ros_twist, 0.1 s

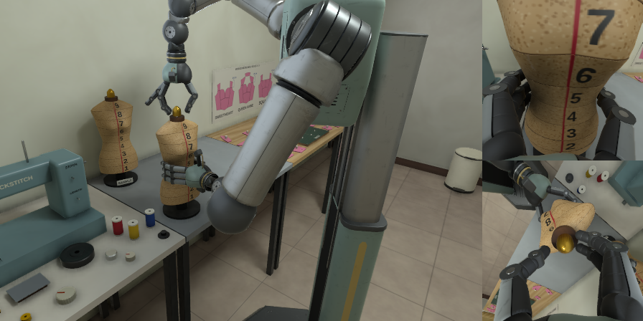R 447 -196 387, 0 0 -100, 99 15 0, 41, tips 0 -30 144, 23 29 147, 0 29 147, -23 102 130. L 443 -180 186, 74 -67 -4, -67 -74 0, 100, tips 0 62 146, 23 -60 148, 0 -55 148, -23 -60 147. Base. Camera 183 822 674, 4 -91 -41, -100 -7 5

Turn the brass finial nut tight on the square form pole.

right_twist: {linear: {x: 0.004, y: 0.009, z: 0.001}, angular: {x: 0.01, y: 0.01, z: 0.44}}
right_gripper: {position: 0.041}
right_thumb: {thumb_x: 0.000, thumb_y: 0.000, thumb_z: 0.000}
right_index: {index_x: 0.000, index_y: 0.000, index_z: 0.000}
right_middle: {middle_x: 0.000, middle_y: 0.000, middle_z: 0.000}
right_ring: {ring_x: 0.000, ring_y: 0.000, ring_z: 0.000}
left_twist: {linear: {x: 0.000, y: 0.000, z: 0.000}, angular: {x: 0.00, y: 0.00, z: 0.00}}
left_gripper: {position: 0.085}
left_thumb: {thumb_x: 0.000, thumb_y: 0.000, thumb_z: 0.000}
left_index: {index_x: 0.000, index_y: 0.000, index_z: 0.000}
left_middle: {middle_x: 0.000, middle_y: 0.000, middle_z: 0.000}
left_ring: {ring_x: 0.000, ring_y: 0.000, ring_z: 0.000}
cmd_vel: {linear: {x: 0.000, y: 0.000}, angular: {z: 0.00}}
